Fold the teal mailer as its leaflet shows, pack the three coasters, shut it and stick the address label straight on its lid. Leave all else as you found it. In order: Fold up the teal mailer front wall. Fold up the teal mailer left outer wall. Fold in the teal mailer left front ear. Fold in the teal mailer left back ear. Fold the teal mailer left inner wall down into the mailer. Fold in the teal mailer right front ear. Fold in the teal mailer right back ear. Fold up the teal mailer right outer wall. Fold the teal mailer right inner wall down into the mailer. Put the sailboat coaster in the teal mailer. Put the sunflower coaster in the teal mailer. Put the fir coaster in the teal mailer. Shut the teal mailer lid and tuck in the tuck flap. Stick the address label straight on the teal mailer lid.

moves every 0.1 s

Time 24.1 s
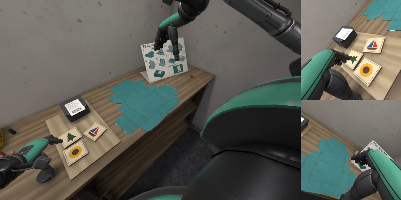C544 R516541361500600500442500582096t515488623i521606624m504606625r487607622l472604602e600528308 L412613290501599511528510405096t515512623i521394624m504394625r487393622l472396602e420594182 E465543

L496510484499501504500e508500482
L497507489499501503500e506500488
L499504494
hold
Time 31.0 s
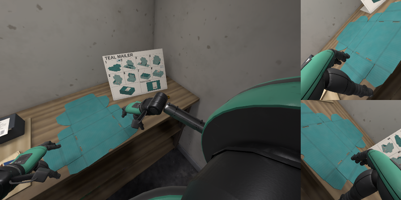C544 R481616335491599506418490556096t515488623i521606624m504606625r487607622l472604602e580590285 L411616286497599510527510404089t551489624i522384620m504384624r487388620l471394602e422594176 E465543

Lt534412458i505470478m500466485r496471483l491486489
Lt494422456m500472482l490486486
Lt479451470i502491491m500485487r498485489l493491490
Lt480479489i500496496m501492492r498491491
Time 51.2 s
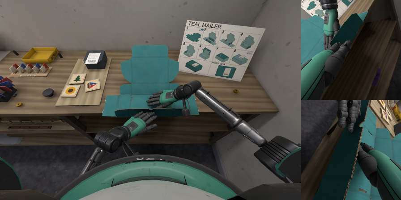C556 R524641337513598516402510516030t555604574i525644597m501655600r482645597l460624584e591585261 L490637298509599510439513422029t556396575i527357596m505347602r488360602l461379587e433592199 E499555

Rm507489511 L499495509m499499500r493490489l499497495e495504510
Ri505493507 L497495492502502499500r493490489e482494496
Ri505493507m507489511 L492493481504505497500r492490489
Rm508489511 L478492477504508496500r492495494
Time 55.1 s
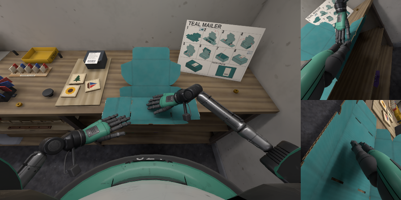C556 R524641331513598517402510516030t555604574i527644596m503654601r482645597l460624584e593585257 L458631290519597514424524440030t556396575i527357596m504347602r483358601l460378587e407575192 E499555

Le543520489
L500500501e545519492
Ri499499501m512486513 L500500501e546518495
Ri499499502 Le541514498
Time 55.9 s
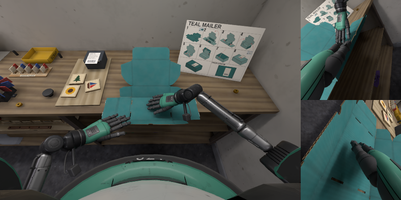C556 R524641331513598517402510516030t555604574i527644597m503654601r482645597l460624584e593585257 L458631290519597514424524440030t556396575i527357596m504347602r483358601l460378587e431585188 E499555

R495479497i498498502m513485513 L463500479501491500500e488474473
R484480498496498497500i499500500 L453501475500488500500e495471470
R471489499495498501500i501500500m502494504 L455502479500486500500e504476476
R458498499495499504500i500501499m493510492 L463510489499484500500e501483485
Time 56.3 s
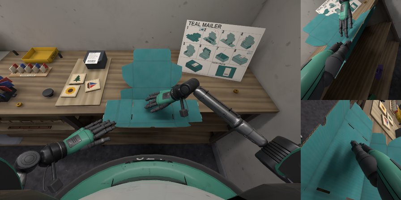C556 R518634330514598512402512514022t555604574i527643598m515639614r482645597l460624584e590585262 L442631282517597518434525429030t556396575i527357596m504347602r483358601l460378587e429575178 E499555

R450502498495499505500i500501499m491513489 L473519500499483501500e500493494
R446504497495500506500m491510491 L483533509500485501500e498503503
R447505497495500506500m495505494 L490544512501486501500e500510509
R455506497495500507500i500501498 L495549510504489506500e499509509
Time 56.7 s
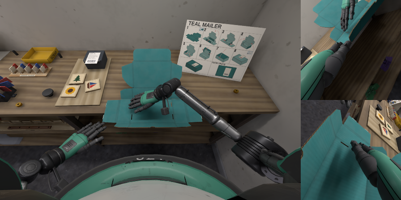C556 R497636329506600505401505513029t555604574i527644597m505651604r482645597l460624584e576589266 L433643283512597521451524417030t556396575i527357596m504347602r483358601l460378587e428574177 E499555

R466508497495499507500 L498545508506493512500e501508507
R482513498i500500499 L500530509506496512500
R494517499499500502500i500499501 L501514516505498508500
R500520500 L502504528502499504500e500516518
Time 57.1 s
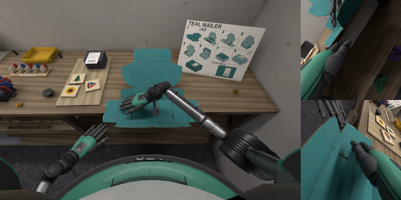C556 R487641328500600500401500512030t555604574i527644596m504653602r482645597l460624584e569590268 L432656288498596528454524415030t556396575i527357596m504347602r483358601l460378587e430578181 E499555

R501521500 L502499537e493519525
R500515500m500500501 L500487528
Rm500499502r500501500 L500475514500501500500
Rr500501500 L500467512497504501500
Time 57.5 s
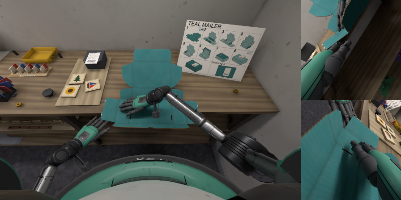C556 R487645328496600501401496512033t555604574i527645594m504658596r482647595l460624584e568591266 L432652299496596528453523415029t556396575i527358598m504347603r483358601l460378587e428583187 E499555

Ri500497503m501496506r500499502 L501467520495508501500i499500500m500499499
Rm501495507r501497504 L501470526493512501500i499497497m500500499
Ri501497504m502492509r501496504 L501476526492515501500e471510537
Rm502491510r501496504 L500480522491517500500e469507539
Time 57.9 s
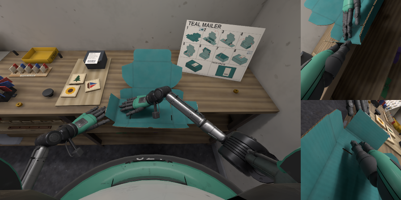C556 R487645329496600502401496512032t555604574i527645595m504658596r482647596l460624584e568591266 L432640307498598520440515421028t556396575i525359600m504347602r483358601l460378587e420587198 E499555

Rm501491510 L501483518491517500500i502496496
Ri500497504m501493509 L503485515491517500500i502495495
Ri500497504r500497503 L505486515491518500500t496498499
Rm502492510 L507489515491518501500t499499500i503495493
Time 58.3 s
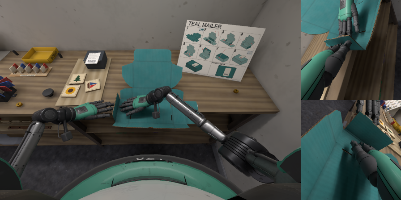C556 R487645329496600502401495512032t555604574i527644596m504657598r482645597l460624584e568591266 L433634313500600507423505437029t556396574i525357598m504347602r483358601l460378587e408587214 E499555

Ri501498502m502491511r500497504 L508492516492518502500i503496495
Ri500497503 L509495515493517504500
Ri500498502 L510497513495516506500t501500500i503498497
Ri500497503m502491510 L507499508497511505500t500500499i502499498m500501501
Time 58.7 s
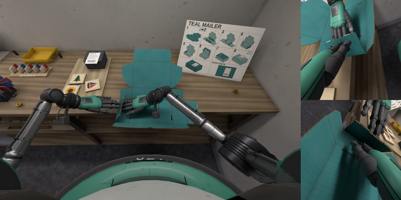C556 R486645329495600502401495512031t555604574i527644597m504656599r482645598l460624584e568591266 L436632319495600497410494457031t556396574i528354594m503347602r483358601l460378587e403586231 E499555

Rm502490511 L502499502499503501500t499500500i500501500
L495497494501494498500t497499500i498502503m502500501
Rm502490510 L490495489502488497500t494498501i498502503
L487496486503485496500t498499500i499502503m502499500
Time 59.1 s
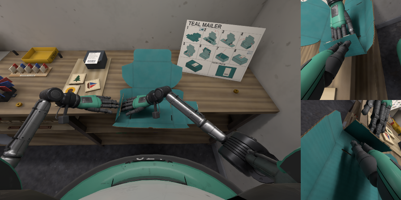C556 R486645329495600502401495512030t555604574i527643597m504656599r482645598l460624584e568591266 L435630317496600498412496453029t554395574i527355595m504348603r483358601l460378587e402586228 E499555

Rm502489511 L488499487503484495500t501501500i500500499m501499499
Rm502487513 L488501487503484495500t502501500i501500499m500499499
L487501488503485496500t502501500i501500500m500499499
L481496486504486496500i501501501m499500499
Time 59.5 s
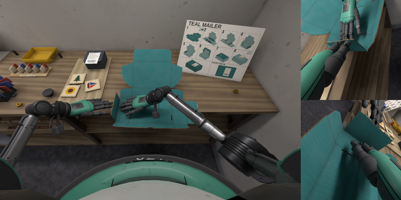C556 R486645329495600502401495512030t555604574i527643597m504655599r482644598l460624584e568591266 L430630312503600503425504434030t554396574i527356596m505346602r483358601l460378586e405585214 E499555

R503506498m502487513r500498502 L479489484504490496500
R498495498 L493481485502499498500l500499499e502494482
R494483499i500499501m502486513r500499501 L511476489499509501500i500499500e494495497
R498471500498502495500m502487512r500500499 L521473491498514503500l500499498
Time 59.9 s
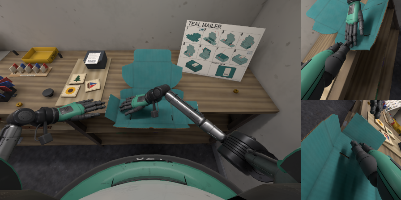C556 R485642328497600501401497512025t555604574i527641599m505647608r482643600l460624584e568590267 L428623306506600506427509432029t555396574i527357597m504347602r483358601l460377586e406583206 E499555

R507463502499506497500i500502498m501494506r500502498 L522474491497514503500l500498497
R519459503500508498500m499507494 L515483494498509501500i500500499l500498498
R528458503500508499500m498511490 L506493497499504500500i500499498
R534460504499507500500
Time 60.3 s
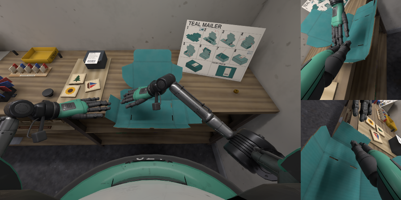C556 R491626329500600501402500522027t555604574i527643597m505648607r482645598l460624584e574589268 L434616303504600503419505442029t555396574i527357598m504347602r483358601l460376584e402581208 E499555

R535464504499506500500m499505495 Li500499498
R523478503 Ll500501500
R509492501 Li500498497l500501501
Li500498497l500501501
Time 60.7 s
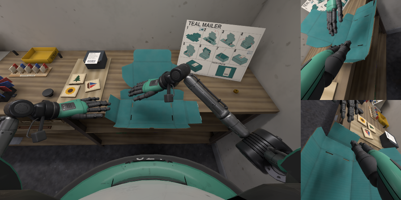C556 R501616330499600500404499527029t555604574i527643597m504653602r482645598l460624584e581587267 L433616303504600503418505442028t555396574i527359600m504347602r483358601l460377584e402581209 E499555

hold
hold
hold
Rt503498501i499499502
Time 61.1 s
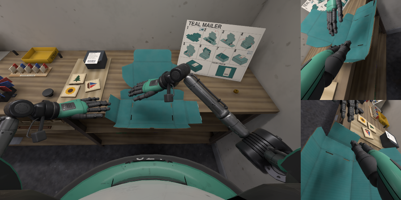C556 R501616330500600500404500527029t555604574i527643597m504653602r482645598l460624584e581587267 L433616303504600503419505442028t555396574i527359600m504347602r483358601l460377585e402581209 E499555

Rt518482511i498491510m500494506r501498502
Rt522454529i496482517m500483514r502491509l501497503
Rt501426544i496473521m500467520r503481515l505494507
Rt459410540i496473517m500469515r504473518l508488512
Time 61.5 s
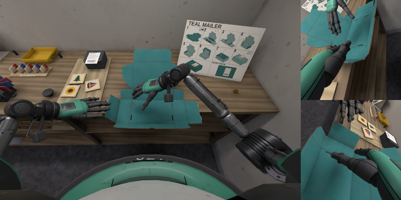C556 R501616330500600500404500527062t572548611i523621617m504628620r485631610l464618591e581587267 L433616303504600503419505442028t555396574i527359600m504347602r483358601l460377585e402581209 E499555

Rt444428523m500474508r503472515l509488511
Rt457458505i499489505m500485503r502482508
Rt477484498m500491501r501490504l503494504
Rt490492498
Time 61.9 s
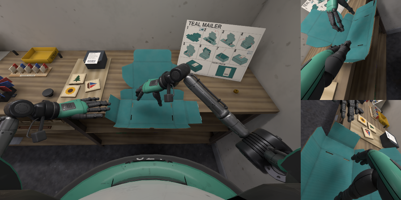C556 R501616330500600500404500527096t519492624i521606624m504607625r487608621l470606601e581587267 L433616303504600503419505442028t555396574i527359600m504347602r483358601l460377585e402581209 E499555

R510497499t494504499i500494501m500493500r500493500l502494504 L510496507499503502500
R528493496t497506500i500490501m500489500r500489500l502492505 L527489518498509505500
R543491494t499506501i500493501m500494501r500496500 L539485526497514507500
R549490494i500496500m500495500r500496500l500498501e531493481 L544487528497516508500e497505566
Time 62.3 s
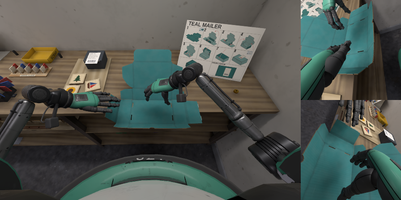C556 R513614328500600501404500527086t515496625i521597625m504598625r487600622l472598606e588585264 L444613311497600499411497454028t555396574i527359600m504347602r483358601l460377585e398582222 E499555

R549490494r500498500l500498501 L544491526497516508500e509507565
R548490493 L543494524497517508500e517506562
R547489493t500500499 L541497520498516507500e522505555
R547489493t500501500i500498500m500498500 L541501518498514506500
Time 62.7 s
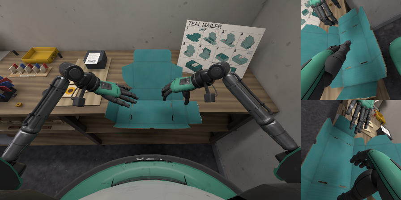C556 R532609326500600501404499527084t515497625i521595625m504596625r488597622l472597606e600581255 L461611320485599497404485476028t555396574i527359600m504347602r483358601l460377585e404584248 E499555

R537492494i500501500m499500500 L541510515499511505500
R519496497t500501500i500501500 L540522513501509504500
L536535510502507503500
L531542508502505502500
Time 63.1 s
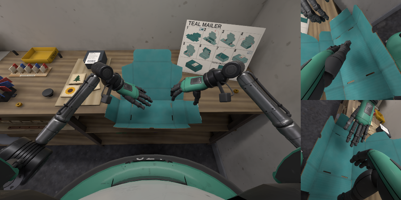C556 R540607324500600500404500527083t515498625i521596625m504596625r488597622l472597606e606577251 L476621325478598499403478487028t555396574i527359600m504347602r483358601l460377585e415586260 E499555

L522541506502504501500
L512535503502503500500
L505529500501502500500
L501525499
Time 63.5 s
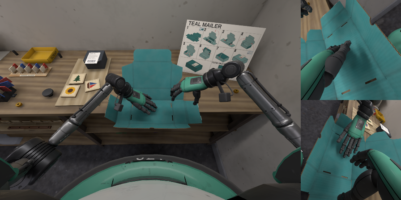C556 R540607324500600500404500527083t515498625i521596625m504596625r488597622l472597606e606577252 L481635327477597500403477491028t555396574i527359600m504347602r483358601l460377585e420588260 E499555

L500521499
L499517500
L499514499m500501502r500498497
L499511499m500501502r500498497
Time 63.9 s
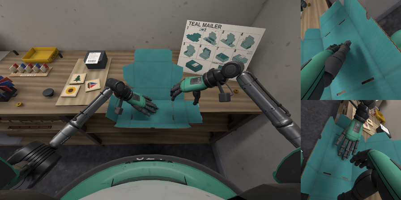C556 R540607325500600500404500527083t515498625i521596625m504596625r488597622l472597606e606577252 L482639327481598502402482491031t555396574i527358598m504343597r483357600l460377585e421589259 E499555

L500509502i500498497m500502503
L500508508m500504506r500498497
L500507514i500498497m499505506r499498496
L499507516m498507509
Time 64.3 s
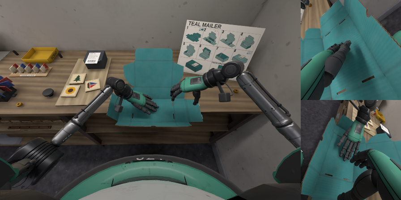C556 R540607325500600500404500527083t515498625i521596625m504596625r488597622l472597606e606577252 L482640331482598502402482492032t555396574i528356597m506342596r484356598l460377585e422589261 E499555

L498507513499499506500i498499497m498508510r497498496
L497506508i498499497m497509511r497498496
Li498499497m497510512r497498496
Li498499497m496511512r498498495
Li498498495m496512513r498497494
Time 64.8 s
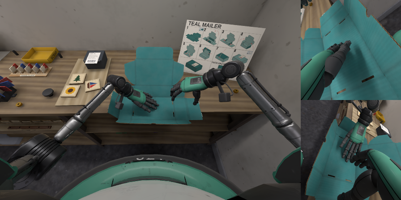C556 R540607325500600500404500527083t515498625i521596625m504596625r488597622l472597606e606577252 L482640333482598503402482492032t555396574i527356597m506342596r482355598l460377585e423588263 E499555

Li498497494r498497493
Lm496511512r499496492
R500500502 Li500497494m496512513r501499498
Li501502502r502502503
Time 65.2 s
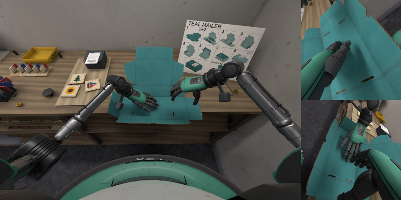C556 R540607325500600500404500527083t515498625i521596625m504596625r488597622l472597606e606577252 L482640333482598503402482492034t555396574i525353591m505342596r481351591l460377585e423588263 E499555

R500501502 Li501504506m495513514r502504507
Lm496514515r501503505
Lm496514515
L497504500i501500500m496515516
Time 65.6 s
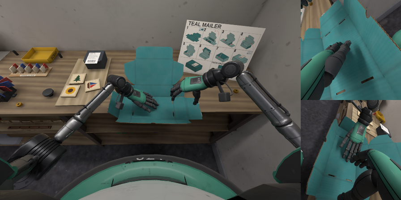C556 R540608325500600500404500527083t515498625i521596625m504596625r488597622l472597606e606577252 L482639333482598503402482492032t555396574i526356596m504343596r482355597l460377585e423588263 E499555

L501493500i500501502
L503479500i500500501m497516516
L496464499498496504500m498516515
L485455496498494502500m501505505
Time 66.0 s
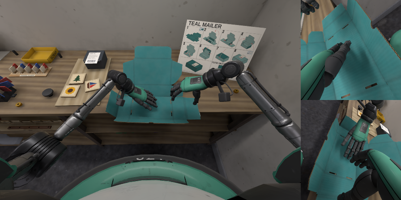C556 R539608325500600500404500527083t515498625i521596625m504596625r488597622l472597606e606577252 L482632333479598501403479490024t555396574i527356597m501358613r482355598l460377585e422587264 E499555

L474454491498494501500m503493494e482494496
L466458487498494499500m503490492e478495490
L461472484499491497500m502490491
L459486481500488495500m501494494
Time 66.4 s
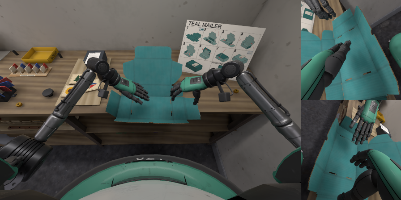C556 R540608325500600500404500527083t515498625i521596625m504596625r488597622l472597606e606577252 L470615328481598498404481481028t555396574i526356597m504350606r482355598l460377585e413585260 E499555

L457496477501485493500
L456500474502484491500
L455502469503483490500e472493434
L454503466504484491500e480490428
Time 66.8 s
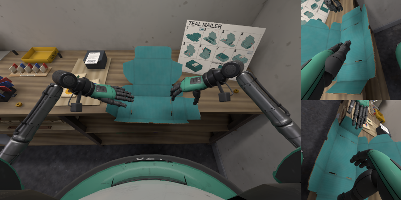C556 R540608325500600500404500527083t515498625i521596625m504596625r488597622l472597606e606577252 L453614318494600498409494459030t555396574i526356597m504347602r482355598l460377585e400584237 E499555

L454504464503484492500e489487426
L457505467503486492500e499487432
L472505478502491495500
R500500500
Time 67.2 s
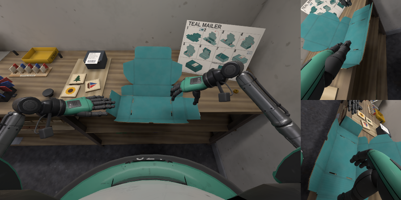C556 R540608325500600500404500527083t515498625i521596625m504596625r488597622l472597606e606577252 L437616305505600503418506443030t555396574i526356597m504347602r482355598l460377585e399579211 E499555

L499501500
hold
R497502501
R483511503
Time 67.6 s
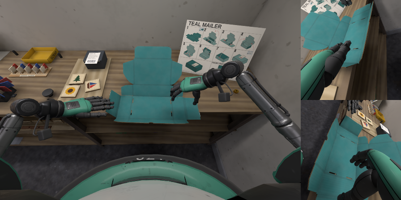C556 R539608325500600500404500527083t515498625i521596625m503596625r488597622l472597606e606577252 L437616305504600503418505443030t555396574i526356597m504347602r482355598l460377585e399579210 E499555

R468521506500501500500
R459528509
R457529510 L499502497
R458530510 L501509480500502500500
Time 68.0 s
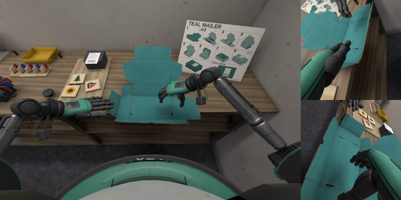C556 R525618328500600499404500528083t515498625i521596625m503596625r488597622l472597606e596583257 L437617304504600503418505443030t555396574i526356597m504347602r482355598l460377585e399579210 E499555

R460530509 L503518461500505499500
R466529506501501500500 L506528453501507499500
R473527504 L508534456501507499500
R483524503 L510540467500501500500
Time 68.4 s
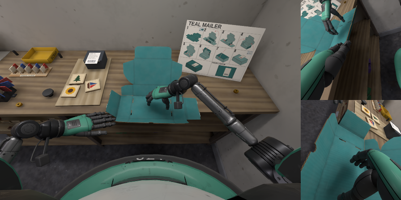C556 R511630331500600500404500528083t515498625i521596625m503596625r488597622l472597606e585588262 L439627288506600504414507450030t555396574i526356597m504347602r482355598l460377585e404575195 E499555

R492521502 L512541479499494501500
R499517501 L514531493497488503500e523508488
R500513500 L514516505496485505500e522514498
R501509500m500500501 L512496518494487508500e514520514
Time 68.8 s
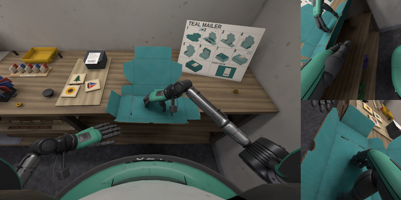C556 R508636332500600500404499528083t515497625i521596625m504595625r488597622l472597606e582589261 L444640284502600501421502439030t555396574i526356597m504347602r482355598l460377585e413577189 E499555

Rm500501501 L509483527492491510500e504524531
L503480538492496510500e496526548
L499485544493500508500r500501501
Rt499501500m500502501 L499485543494507507500
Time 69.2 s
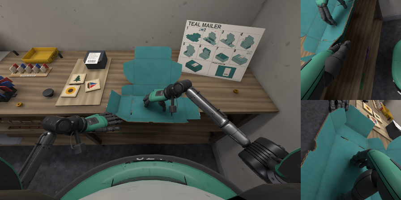C556 R508636332500600501404499529084t516497624i521596625m504594625r488597622l472597606e582589262 L445634297489599490427485433029t555396574i526356597m505347603r483356599l460377585e412587207 E499555

Rt499502500 L502483537493513508500r499499499
Rm500503502 L505483531492516508500
L508485528492516507500
Rt499503500m500504502 L511487526491516506500i500499499m499498498r500499498
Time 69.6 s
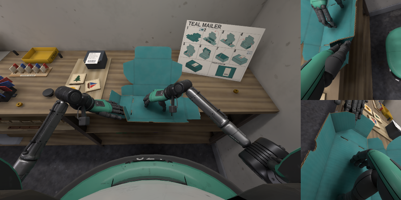C556 R508636332499600501404499529084t516496624i521596625m504594625r488597622l472597606e582589261 L446627309475595483418470452029t555396574i527358599m504347603r482355598l460377585e409590233 E499555

L512489524491516506500
L514491523492517505500
Rt498503500m499505501 L516493521493517504500m500501500r500499498
Rt498503501 L519497517493518504500i501498497e511491540
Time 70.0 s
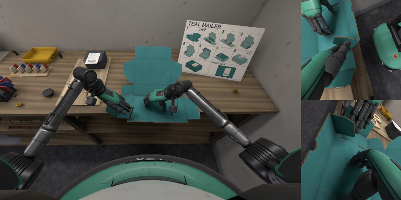C556 R508636332499600501404498529084t516497624i521596625m505595625r488597622l472597606e582589261 L451623318463590479412458476029t555396574i526357598m504346602r482357600l460377585e413588253 E499555

Rt498504501 L520500512493517503500e506487535
L513502507496511502500i501499498e502490522
Rm499505501 Li501497496
Li501497495r500497497
